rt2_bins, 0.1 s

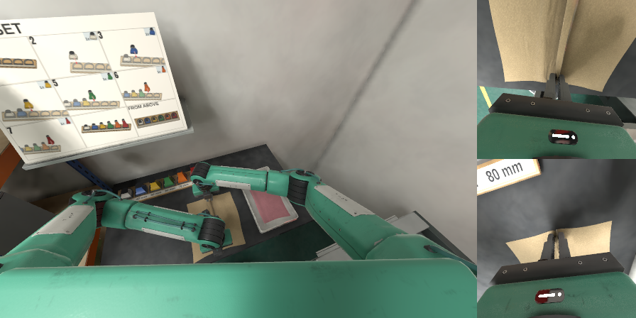R 492 135 13, 0 0 -100, 26 -97 0, 9. L 279 75 13, 1 0 -100, 25 -97 1, 6. Base. Camera 131 -1 731, 65 -1 -76, -2 -100 0

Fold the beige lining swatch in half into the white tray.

0 128 128 128 128 128 128 245 128 128 128 128 128 128 239 128 128 128
